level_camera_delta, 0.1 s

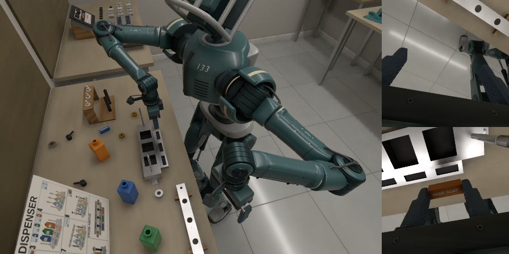R -175 750 708, 0 100 0, -27 0 96, 49. L 93 624 277, 0 100 0, -51 0 86, 110. Base. Camera 1687, -1 74 67, 100 2 0

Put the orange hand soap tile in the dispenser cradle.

R498529501500500500498 L500500500 B500500500
